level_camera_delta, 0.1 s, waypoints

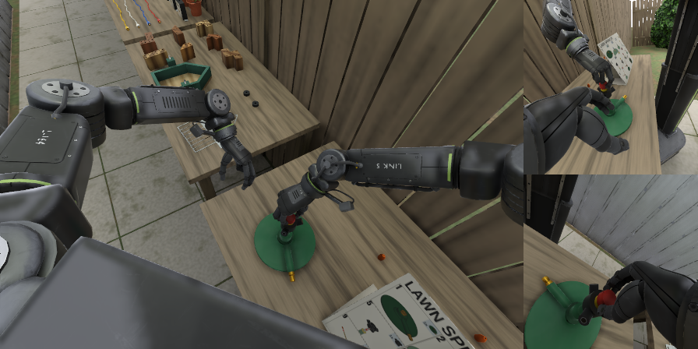R 75 582 251, 1 100 0, -95 1 -32, 21, tips 13 21 104, 20 54 106, 5 56 105, -8 34 51, -17 34 46. L -75 545 343, -21 86 -47, -92 0 40, 53, tips 13 -6 105, 20 -72 105, 5 -72 105, -8 -34 55, -18 -33 50. Base. Camera 770, 0 83 55, 100 0 0

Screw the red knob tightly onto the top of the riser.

R501500501501558501486t501509498i499494498m500491497r500500498l500500497 L500500500500500500501t501500500i500499500m499499500r500500500l501500500 B500500500
